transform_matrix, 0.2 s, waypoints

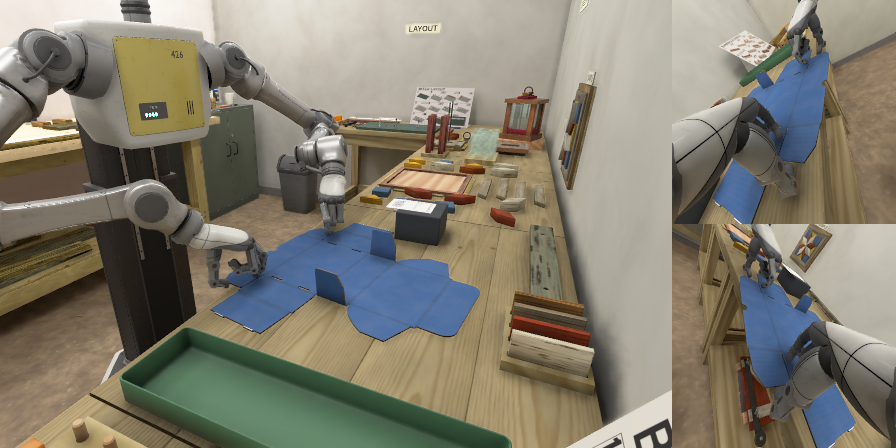R 505 -146 6, 9 13 -99, 55 82 16, 28, tips 15 20 122, 17 81 124, 7 47 80, -11 43 72. L 502 159 7, 9 -13 -99, -57 80 -16, 28, tips 15 -20 122, 16 -82 124, 7 -47 80, -11 -43 71. Base. Camera 1046 -610 407, -52 77 -37, 83 56 0
right matrix: -0.828 0.554 0.091 0.505 0.561 0.818 0.126 -0.146 -0.004 0.155 -0.988 0.006; gripper: 0.028; thumb: 0.015 0.020 0.122; index: 0.017 0.081 0.124; middle: 0.007 0.047 0.080; ring: -0.011 0.043 0.072
left matrix: -0.814 -0.573 0.093 0.502 -0.581 0.804 -0.126 0.159 -0.003 -0.157 -0.988 0.007; gripper: 0.028; thumb: 0.015 -0.020 0.122; index: 0.016 -0.082 0.124; middle: 0.007 -0.047 0.080; ring: -0.011 -0.043 0.071
base: 0.000 0.000 0.000

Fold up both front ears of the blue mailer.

right matrix: -0.823 0.561 0.090 0.504 0.568 0.813 0.125 -0.138 -0.003 0.154 -0.988 0.006; thumb: 0.015 0.019 0.122; index: 0.017 0.082 0.123; middle: 0.007 0.048 0.080; ring: -0.011 0.044 0.071
left matrix: -0.814 -0.574 0.093 0.502 -0.581 0.804 -0.125 0.151 -0.003 -0.155 -0.988 0.005; index: 0.016 -0.083 0.124
